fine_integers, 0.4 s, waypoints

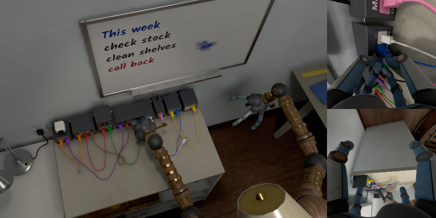R 744 -405 94, 9 49 -86, -59 73 36, 195, tips 0 -110 179, 109 0 179, 0 109 179, -109 0 179. L 869 187 55, 75 11 -65, -36 -76 -54, 4, tips 0 15 177, 7 3 172, -2 -8 172, -15 -6 177. Base. Camera 67 357 1755, 44 -17 -88, -29 -96 4
74365,-40470,9411,-8439,26913,6737,19540,0,-10962,17891,10938,2,17899,1,10944,17896,-10942,2,17897,86914,18747,5473,-24191,8130,-10538,353,0,1511,17659,729,258,17195,-173,-802,17217,-1547,-632,17715,0,0,0

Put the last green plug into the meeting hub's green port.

74387,-40487,9391,-8401,26921,6696,19540,0,-10955,17894,10935,2,17900,1,10935,17900,-10935,2,17900,86870,18743,5670,-24151,8101,-10588,3040,0,2706,17895,2611,-10,17867,26,-2615,17879,-2679,-259,17869,6,2,2
